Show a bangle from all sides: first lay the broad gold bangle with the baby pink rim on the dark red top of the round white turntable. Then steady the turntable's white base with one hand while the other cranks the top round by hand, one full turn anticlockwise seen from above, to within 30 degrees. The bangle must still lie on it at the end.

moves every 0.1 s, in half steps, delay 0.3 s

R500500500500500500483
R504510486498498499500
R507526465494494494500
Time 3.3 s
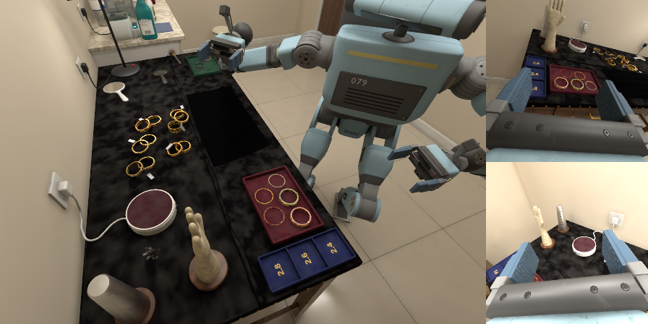C548 R483582423456507410410494543094e485641542 L608621349402507481481490598094e750642351

R510542443492490490500
R514554429490486489500
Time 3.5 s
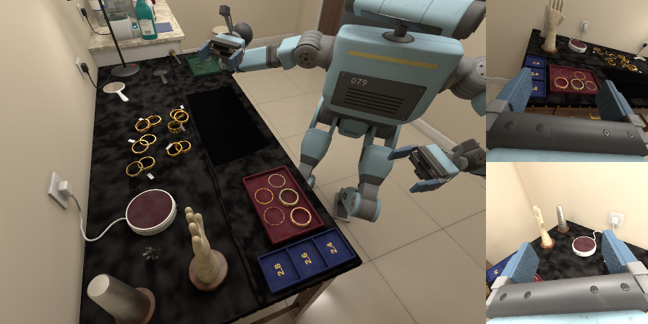C548 R483582423457507410410494543082e485641542 L608621349402507481481490598094e750642351

R517558420490484489500
R520558414492482486500e474472466
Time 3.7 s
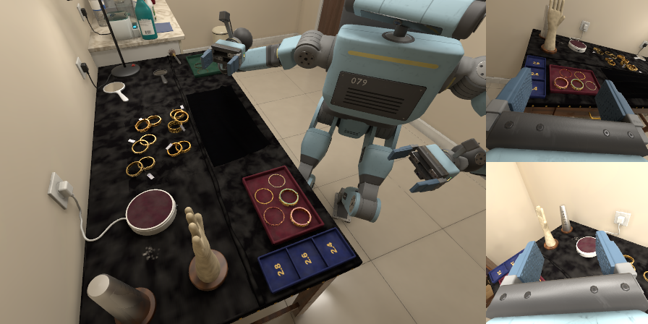C548 R484586418459506409409498541077e484640541 L608621349402507481481490598094e750642351

R520552419496484486500
R518542430499486490500e471456459
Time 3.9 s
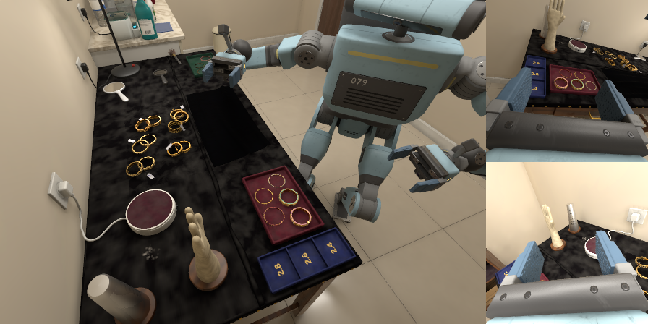C548 R486594407466503406406504534077e481637538 L608621349402507481481490598094e750642351

R518536438501486491500e478482459
R517536436504486489500e488534437
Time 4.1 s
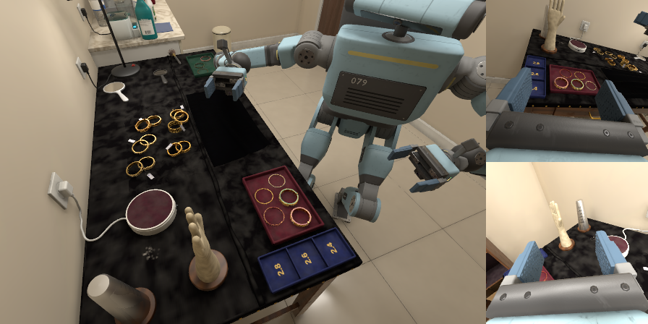C548 R487598400471503404405509529077e480635536 L608621349402507481481490598094e750642351

R522538427507486488500e495562414
R529538420512482488500e496552409
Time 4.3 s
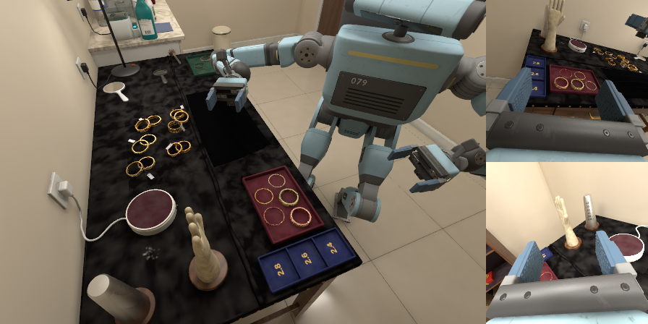C548 R489603393476504403404512524077e477631531 L608621349402507481481490598094e750642351

R537538415519480488500
R544538414525482489500
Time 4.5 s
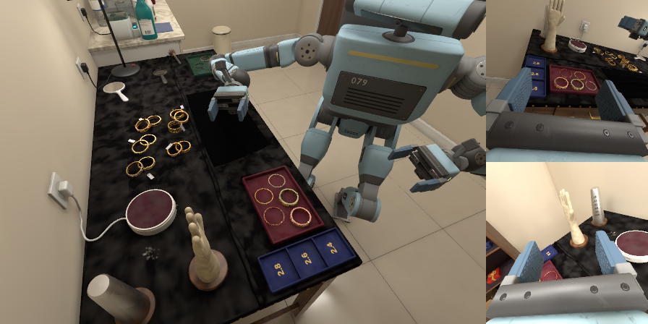C548 R491607385481506402403516520077e475634525 L608621349402507481481490598094e750642351

R548536419530484492500
R551536430534486494500
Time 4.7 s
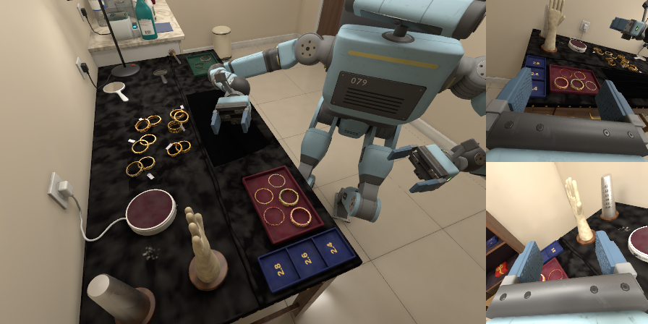C548 R495611376488512401403520514077e475640514 L607621349402507481481490598094e750642351

R554536444534488497500
R558536453536492498500
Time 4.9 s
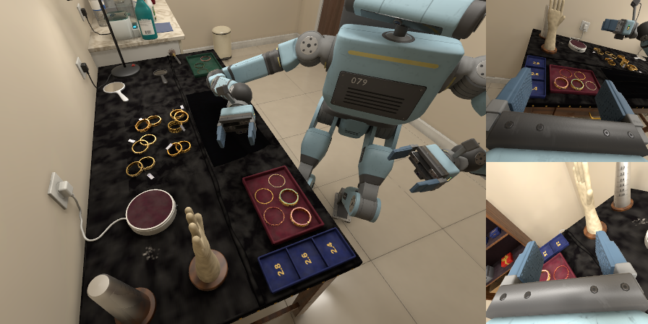C548 R500616366495523403403522510077e474642503 L608621349402507481481490598094e750642351

R562538462538496499500
R565544469537498501500
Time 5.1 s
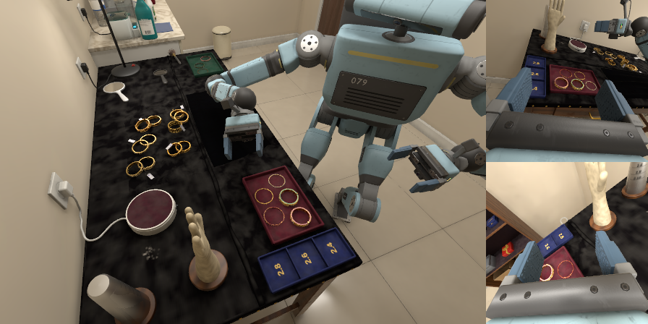C548 R505620359501535406403523508077e474643492 L608621349402507481481490598094e750642351

R568550475536502503500
R573556483536506505500
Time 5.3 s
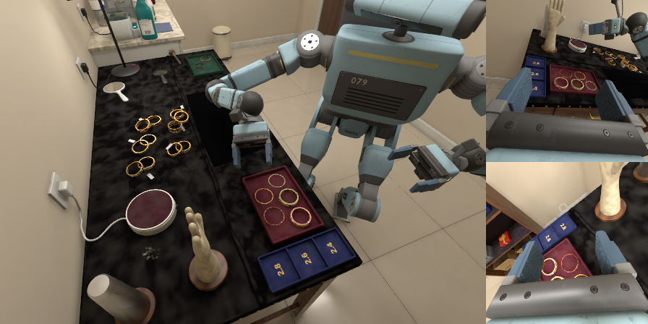C548 R512624354503548412403522509077e475643481 L608621349402507481481490598094e750642351

R574562488534510506500
R577568492531512507500
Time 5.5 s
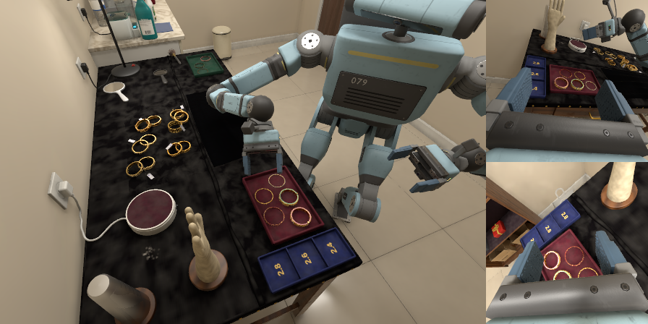C548 R520629351503560420403520511077e477643472 L608621349402507481481490598094e750642351

R574568497528512507500
R567566500524512507500
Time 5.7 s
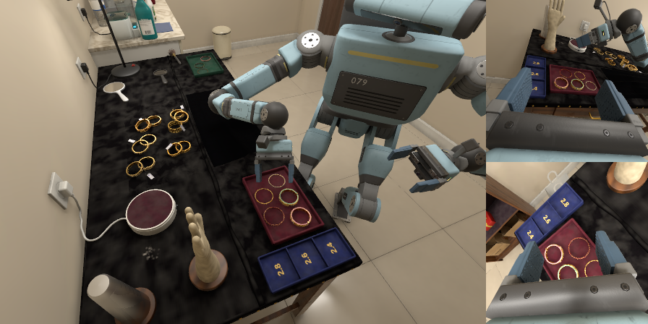C548 R528636349499570429403516517077e480644463 L608621349402507481481490598094e750642351

R557558501518512506500
R549552503515510506500
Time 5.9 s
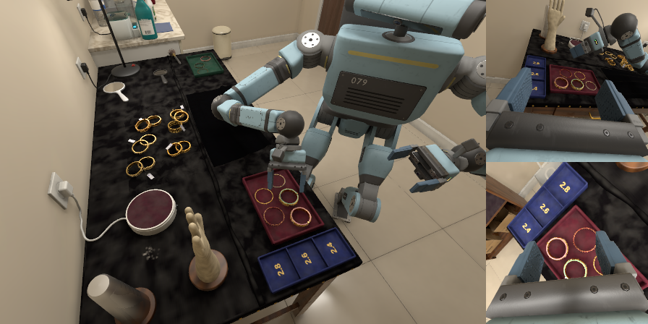C548 R536643349494578437403511523077e484645455 L608621349402507481481490598094e750642351

R542544504511508504500
R534532502510506503500
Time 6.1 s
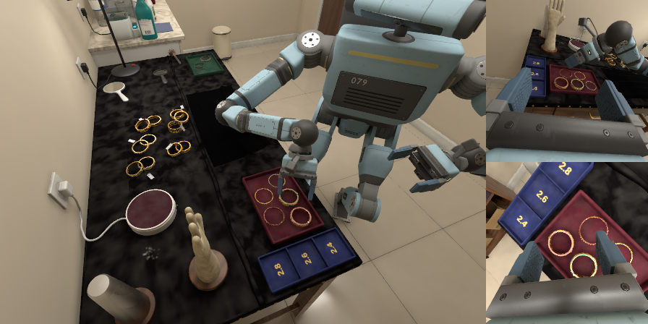C548 R543651349489582445404506528077e488647448 L608621349402507481481490598094e750642351

R516516500
R504504500
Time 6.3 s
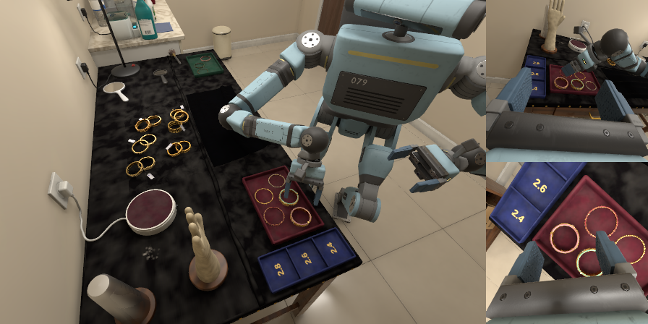C548 R550657349484585450406502533077e493650442 L608621349402507481481490598094e750642351

hold
hold
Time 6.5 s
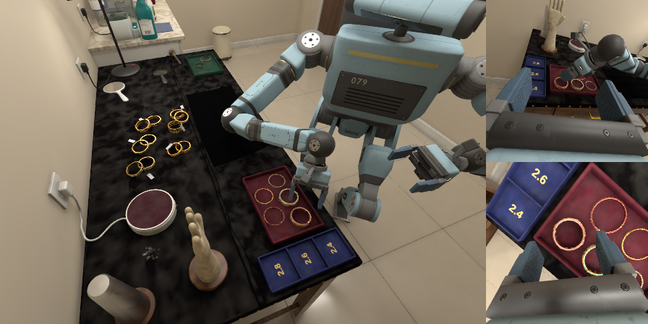C548 R552659349483586452406500534077e494651441 L608621349402507481481490598094e750642351

R494518490
R492534479
R491542476
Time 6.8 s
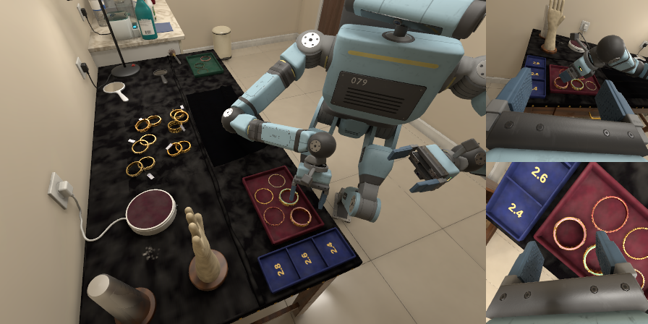C548 R552659349483586452406500534077e495651441 L608621349402507481481490598094e750642351

R493542480
R495538488
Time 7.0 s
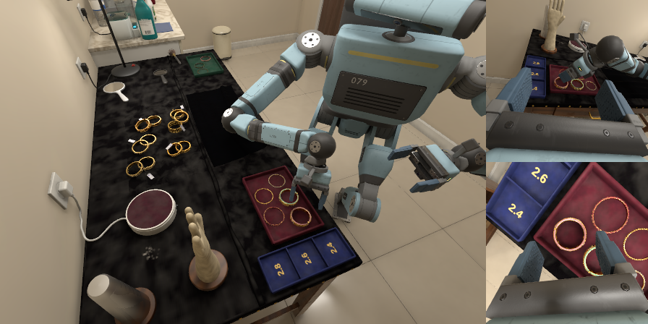C548 R551661348483586452406500534077e495651441 L608621349402507481481490598094e750642351

R499534495
R498530499
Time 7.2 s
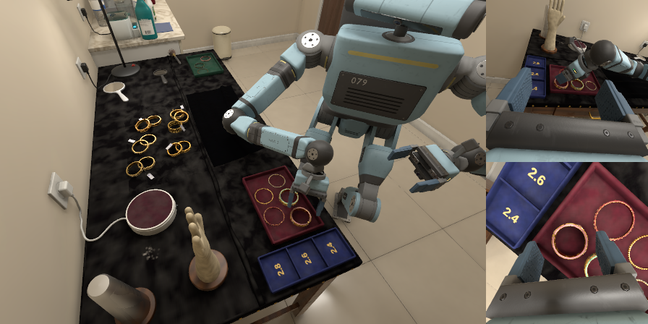C548 R550666346483586453406500534077e496652441 L608621349402507481481490598094e750642351

R500522500
R500512500
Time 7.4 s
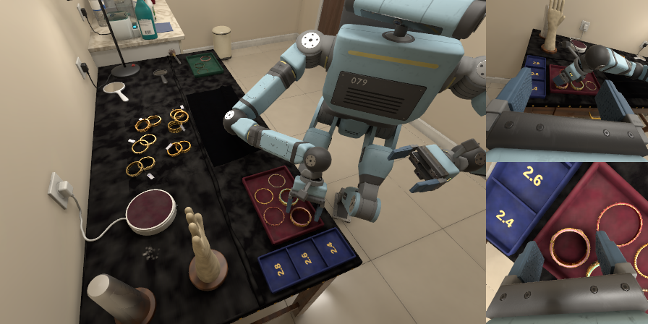C548 R550670344483586452406500534077e496654441 L608621349402507481481490598094e750642351

hold
hold
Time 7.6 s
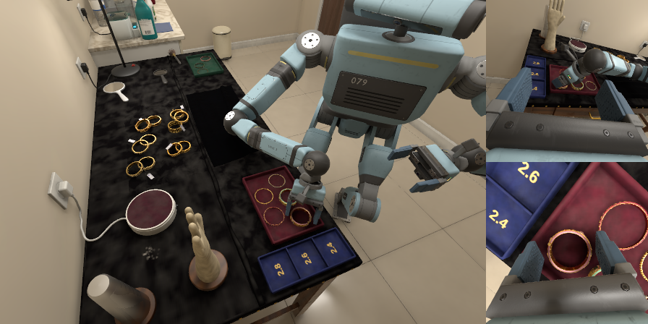C548 R550673344483586452406500534077e497655442 L608621349402507481481490598094e750642351

hold
R500498500500500500485
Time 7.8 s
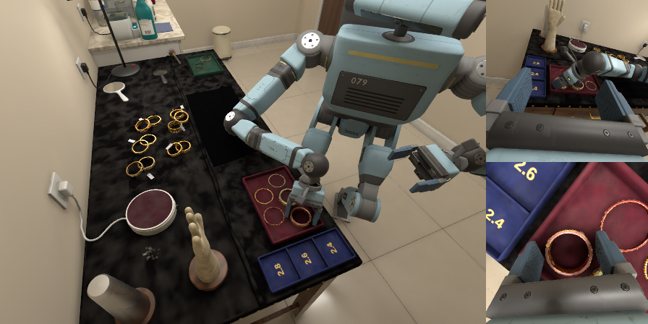C548 R550675344483586452406500534077e497656443 L608621349402507481481490598094e750642351

hold
hold
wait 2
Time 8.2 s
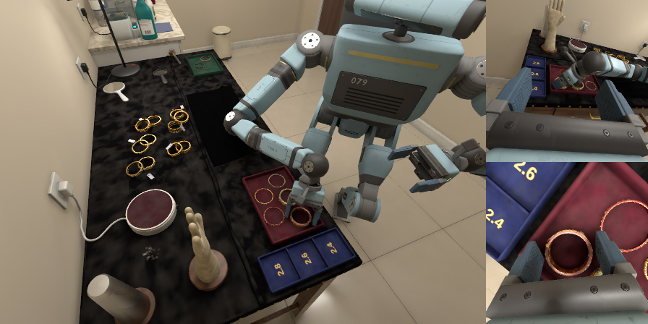C548 R550675344483586452406500534077e497656443 L608621349402507481481490598094e750642351

hold
R500488500500500500495
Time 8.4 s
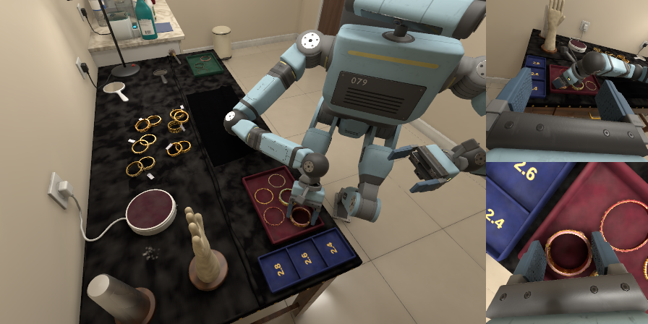C548 R550675344483586452406500534066e497656443 L608621349402507481481490598094e750642351

R500468500e501494491
R490446501500502500500
R473434503500506500500
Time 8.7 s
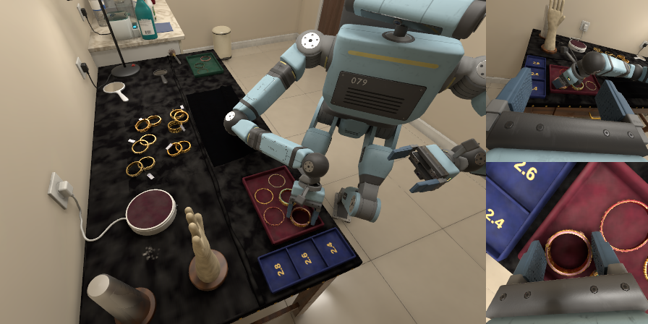C548 R550675344483586452406500534066e497656443 L608621349402507481481490598094e750642351

R447432503500510500500
R424442504500514500500
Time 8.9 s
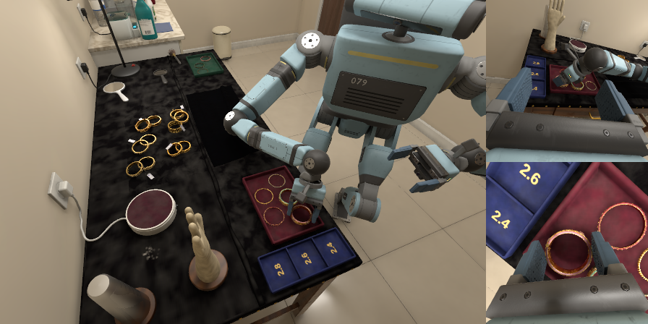C548 R550670344483586452406500534066e497655442 L608621349402507481481490598094e750642351

R406456505500518500500
R398472507500520500500
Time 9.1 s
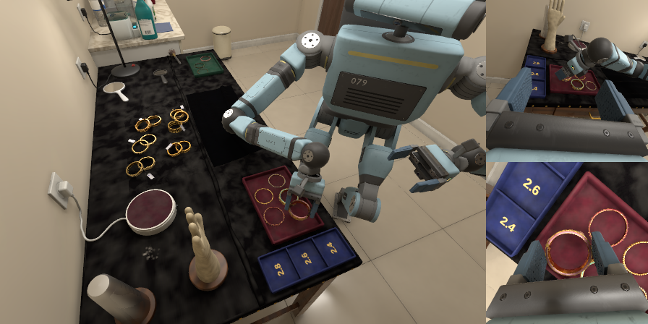C548 R545662344482586453407500537066e495652441 L608621349402507481481490598094e750642351

R395484505500520500500
R395494505499520502500
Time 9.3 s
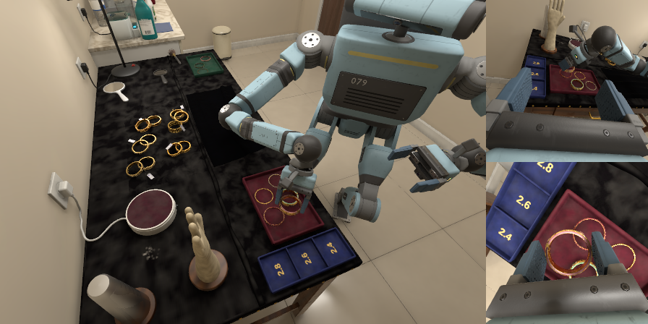C548 R536656345479586454409500542066e492648443 L608621349402507481481490598094e750642351

R394502507499520502500
R394504507500522500500
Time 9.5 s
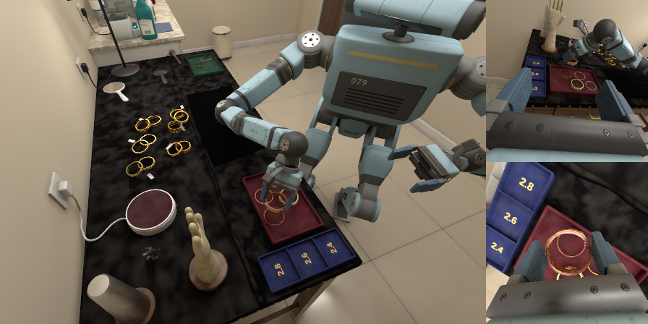C548 R525654346476586456413501549066e488646447 L608621349402507481481490598094e750642351

R394502507500522500500
R394502507500520500500
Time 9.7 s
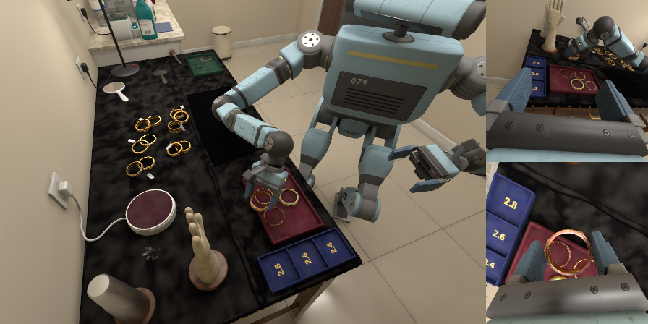C548 R513653346472586458417500556066e485644451 L608621349402507481481490598094e750642351

R395502508500520500500
R395502508499520502500
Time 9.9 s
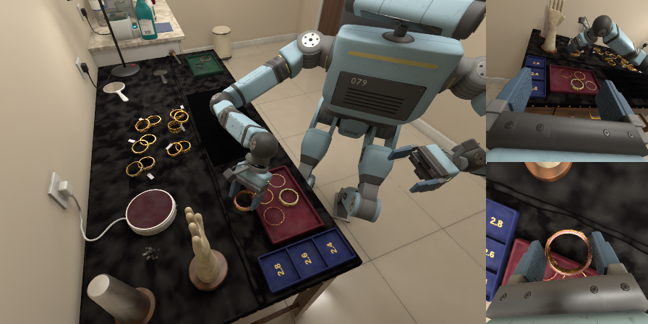C548 R498654347468586461423501564066e481642456 L608621349402507481481490598094e750642351

R394502507501520503500
R394502507502520501500
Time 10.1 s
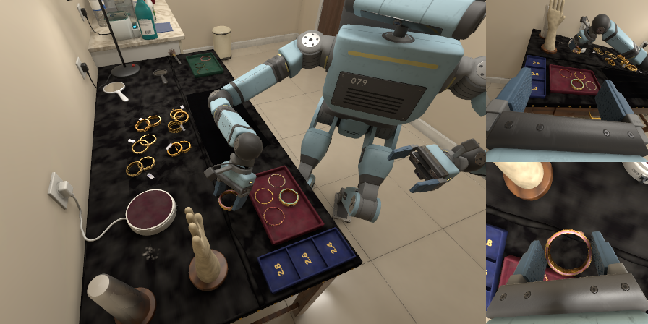C548 R486654348465586464428501570066e480640459 L608621349402507481481490598094e750642351

R394504507500520500500
R395504508500520500500
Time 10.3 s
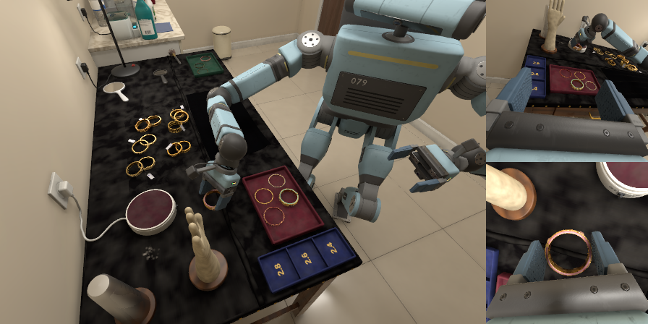C548 R474654349462586466434500575066e479639460 L608621349402507481481490598094e750642351

R398502507499520502500
R405502507499520502500
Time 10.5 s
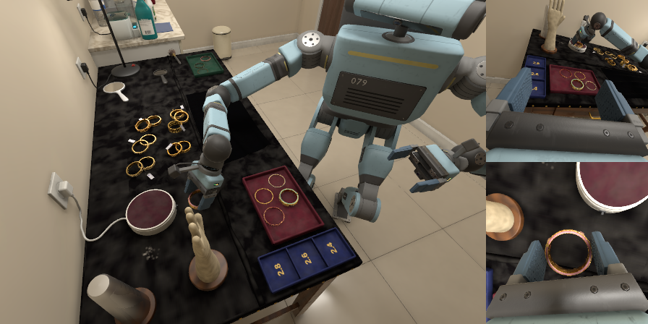C548 R465655349460586469438500579066e478638461 L608621349402507481481490598094e750642351

R415504506499518502500
R424502504500514500500
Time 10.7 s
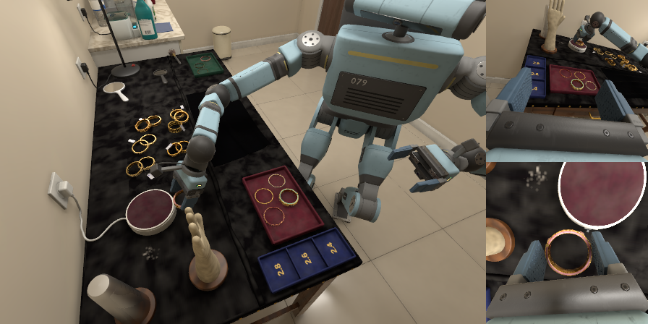C548 R453655350458587472445500583066e478637461 L608621349402507481481490598094e750642351

R435502503500512500500
R447502503499510502500
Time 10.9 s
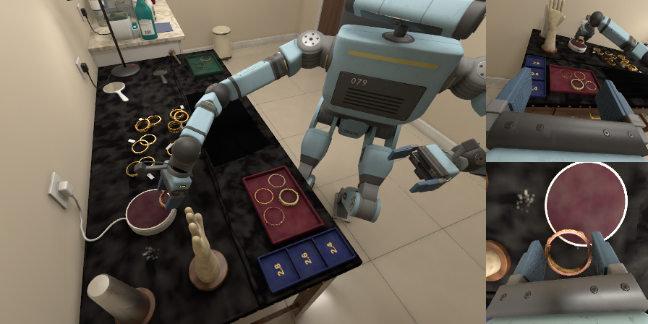C548 R443656351456586475451500587066e478635460 L608621349402507481481490598094e750642351

R464500502499508502500
hold
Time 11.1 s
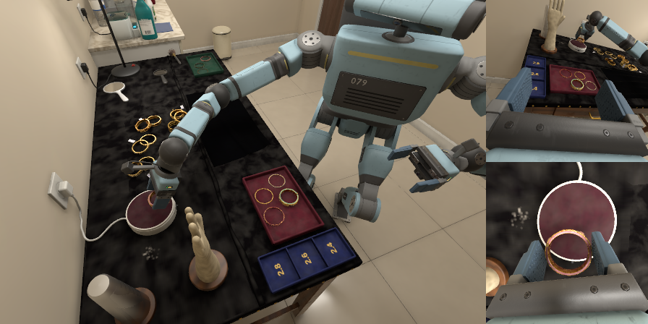C548 R435656351455587478456500590066e478634458 L608621349402507481481490598094e750642351

R498500499
hold
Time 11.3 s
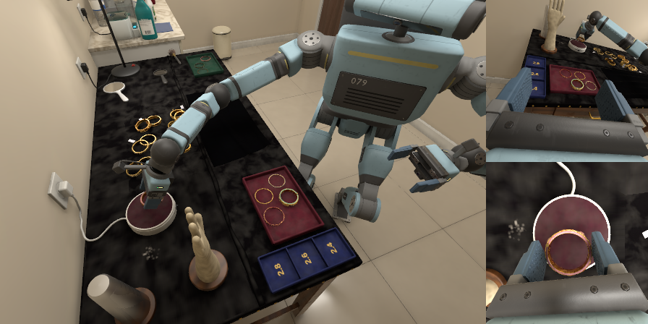C548 R429656352454586479459500591066e478633456 L608621349402507481481490598094e750642351

hold
hold
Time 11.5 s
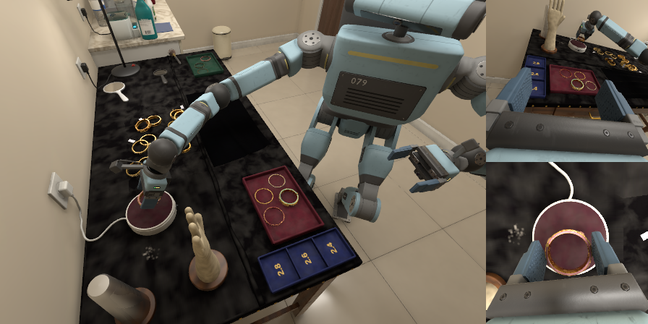C548 R428656352454586479460500592066e478633456 L608621349402507481481490598094e750642351

R493518496
R485536491
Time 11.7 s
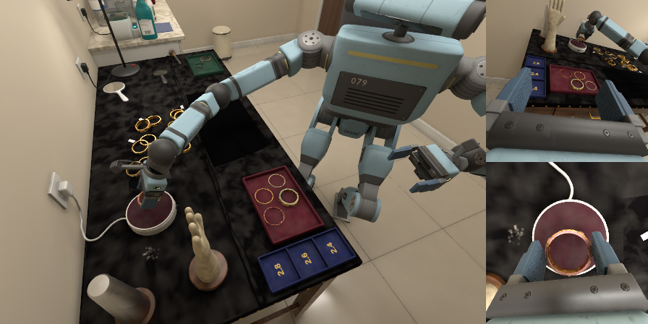C548 R428656352453586479460500592066e478633456 L608621349402507481481490598094e750642351

R486542492
R491536495
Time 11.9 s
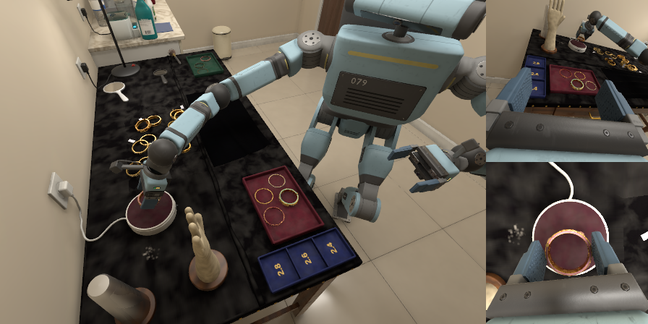C548 R428657351453586479460501592066e479633455 L608621349402507481481490598094e750642351

R497528498
R498522499
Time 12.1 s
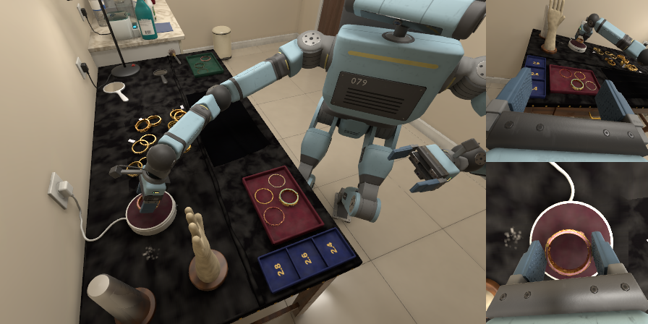C548 R426661350454586479460500592066e479634454 L608621349402507481481490598094e750642351

R500512500
hold
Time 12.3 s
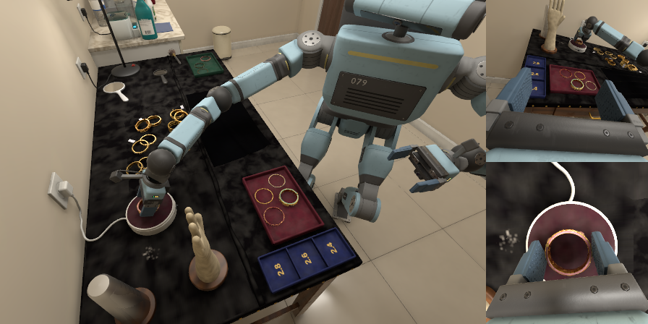C548 R425665350454586479460500592066e480635453 L608621349402507481481490598094e750642351

R500502500
hold
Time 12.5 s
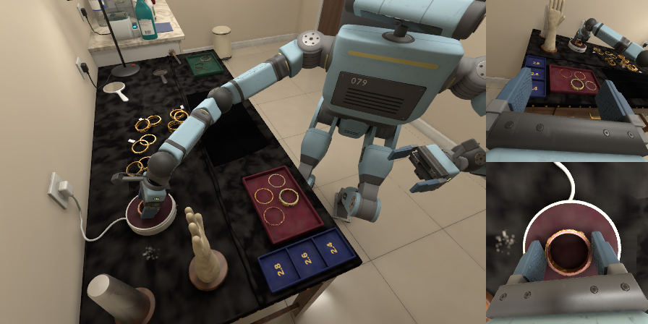C548 R425667350453586479460500592066e481636453 L608621349402507481481490598094e750642351

hold
Re495488501
Re490476506
Re487468506
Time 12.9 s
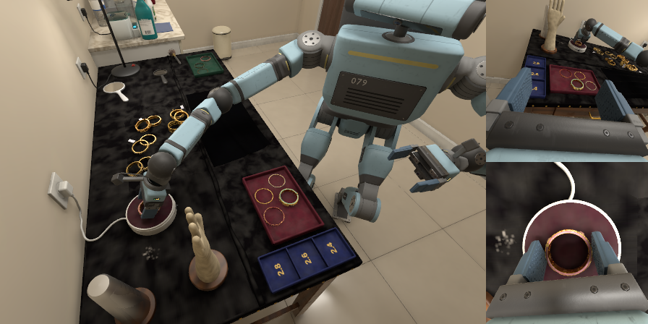C548 R425667350453586479460500592066e481636453 L608621349402507481481490598094e750642351

Re487464506
Re488464505
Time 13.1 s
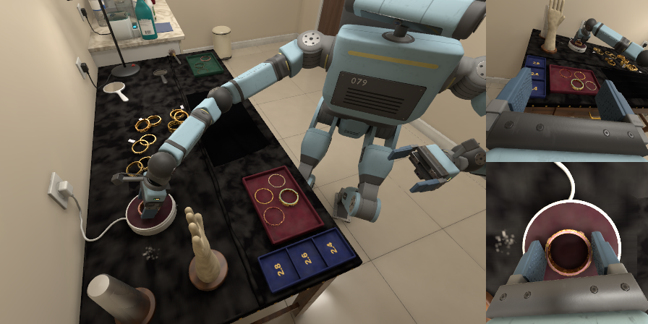C548 R425667350453586479460500592066e480635454 L608621349402507481481490598094e750642351

Re490468501
hold
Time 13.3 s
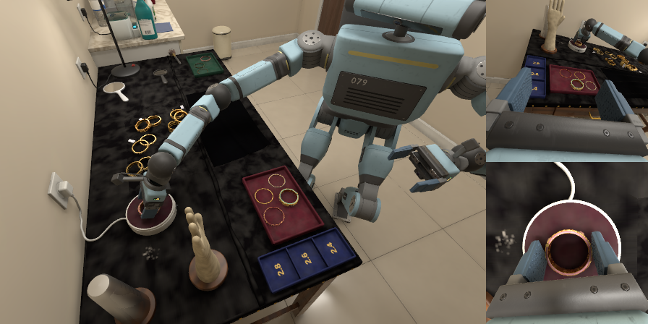C548 R425667350453586479460500592066e478630455 L608621349402507481481490598094e750642351

hold
R500502500500500500512 L496500500
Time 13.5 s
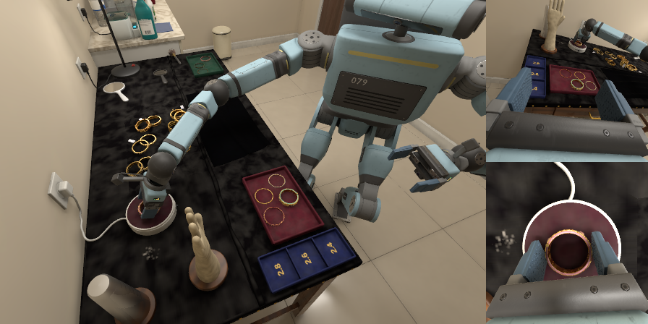C548 R425667350453586479460500592066e477628455 L608621349402507481481490598094e750642351

L471504502495498497500
R499498502 L445510502489496496500
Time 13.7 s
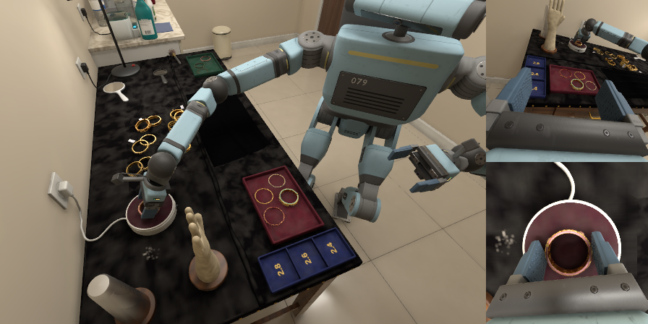C548 R425667350453586479460500592066e477625455 L608621349402507481481490598094e750642351

R491480499 L423514505483494493500
R483462501500502500500 L410514507479494492500
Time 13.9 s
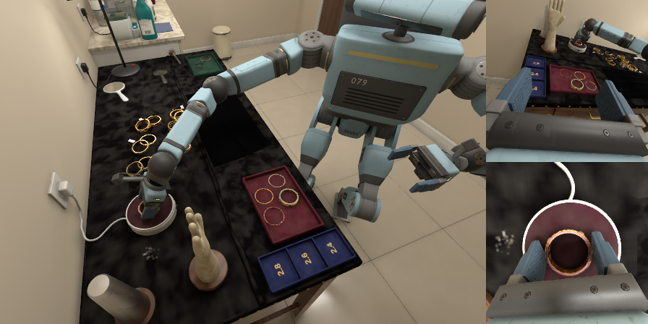C548 R425667350453586479460500592067e477625455 L607621349402507481480490598094e747643350

R470470503497514498500 L401514506479494492500e384532480
R457492505493526496500 L398518507480494491500e383528486
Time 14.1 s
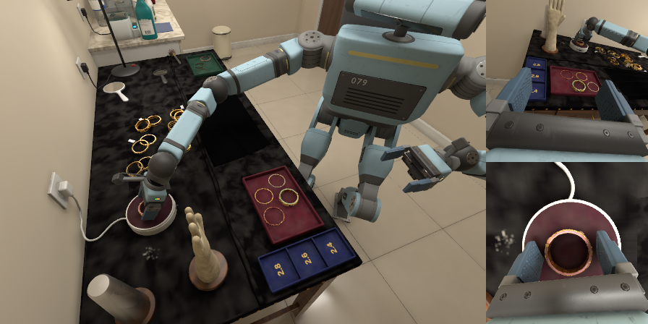C548 R425667350453586479460500592078e477625455 L599623349403508479479496598094e737646347

R450504505491530495500 L395518508477492491500
R448504506491532495500 L395516508477492491500
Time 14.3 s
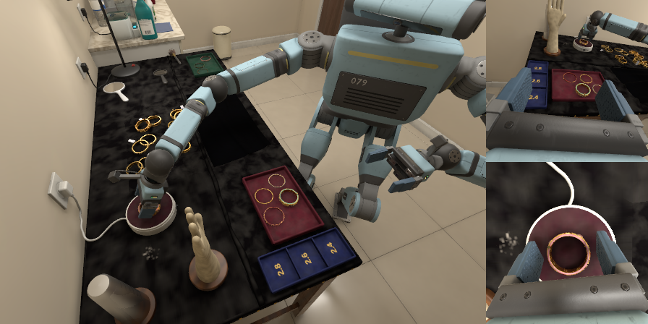C548 R424663350453586480461500592078e477624455 L591624350403509477477503597094e731648345

R448504509490532497500 L397518504477494491500
R452506506490530497500 L401520502476494490500
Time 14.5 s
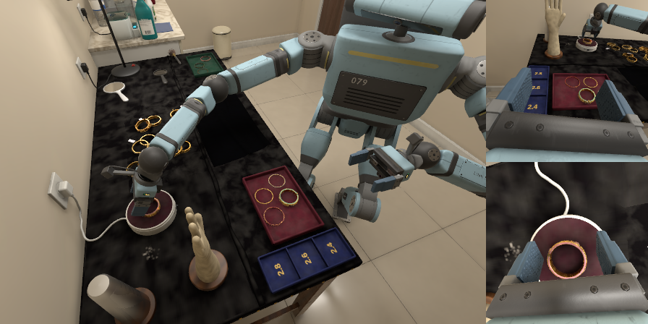C548 R419662351453586482470503595078e478623452 L580626351404511474475511596094e718651344

R456510507493528496500 L411520501469498489500e415492503
R466516506495522497500 L427518498467502490500
